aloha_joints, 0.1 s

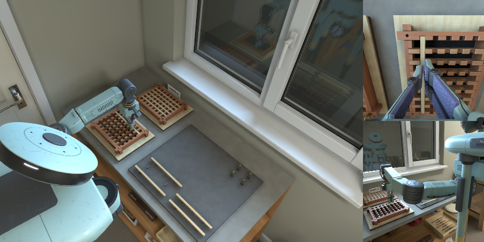R joints -98 97 82 94 83 98 85, 563 414 71, 0 0 -100, -99 -14 0, 3. Torso joints 618. Base. Camera 141 -542 1250, 41 52 -75, 81 -58 4
[-1.717, 1.685, 1.423, 1.642, 1.444, 1.705, 1.490, 0.02, 0.618, 0.000, 0.000, 0.000]

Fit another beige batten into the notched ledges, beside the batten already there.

[-1.745, 1.713, 1.381, 1.752, 1.394, 1.726, 1.398, 0.22, 0.618, 0.000, 0.000, 0.000]
